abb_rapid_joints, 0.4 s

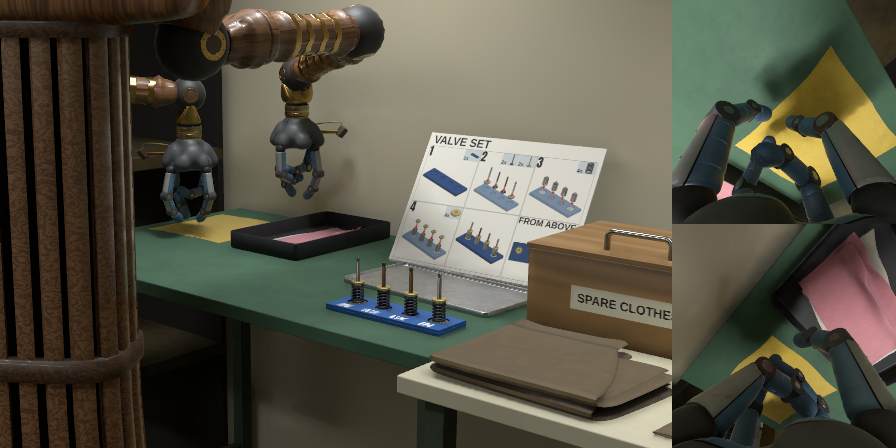R joints 39 93 -107 73 98 -73 -113, 824 -310 936, 2 0 -100, -82 57 -1, 0, tips 0 35 115, 32 0 179, 0 -7 139, -17 0 179. L joints 12 79 -93 77 79 -84 -59, 729 -68 892, 0 0 -100, 57 82 0, 29, tips 0 17 179, 37 0 179, 0 -32 179, 26 0 114. Torso joints 337. Base. Camera -1744 -708 1377, 97 11 -20, 12 -99 0
T_ROB_R: MoveAbsJ [38.6,93.5,-107.4,72.9,97.9,-73.5,-112.7], vmax, fine, tool0;
T_ROB_R: g_MoveTo 0.0;
T_ROB_R: Set_thumb [0.0,35.2,114.7];
T_ROB_R: Set_index [31.9,0.3,179.2];
T_ROB_R: Set_middle [-0.3,-7.1,139.1];
T_ROB_R: Set_ring [-17.0,-0.2,178.8];
T_ROB_L: MoveAbsJ [12.1,78.9,-93.3,77.4,79.3,-84.2,-58.5], vmax, fine, tool0;
T_ROB_L: g_MoveTo 29.4;
T_ROB_L: Set_thumb [0.0,17.0,179.2];
T_ROB_L: Set_index [37.4,0.0,178.7];
T_ROB_L: Set_middle [-0.5,-32.0,179.3];
T_ROB_L: Set_ring [25.9,-0.1,113.6];
Set_torso [336.8];
Set_base [0.0,0.0,0.0];

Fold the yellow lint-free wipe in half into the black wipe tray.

T_ROB_R: MoveAbsJ [31.6,91.7,-107.9,65.6,98.6,-74.2,-112.9], vmax, fine, tool0;
T_ROB_R: Set_thumb [0.0,33.5,119.5];
T_ROB_R: Set_index [32.0,0.3,179.3];
T_ROB_R: Set_middle [-0.3,-12.5,130.8];
T_ROB_R: Set_ring [-16.3,-0.4,179.0];
T_ROB_L: MoveAbsJ [12.0,78.7,-93.3,77.4,79.2,-84.0,-58.5], vmax, fine, tool0;
T_ROB_L: g_MoveTo 29.7;
T_ROB_L: Set_index [37.7,0.0,178.8];
T_ROB_L: Set_middle [-0.5,-32.4,179.5];
T_ROB_L: Set_ring [25.6,-0.1,113.7];
Set_base [0.1,0.1,0.0];
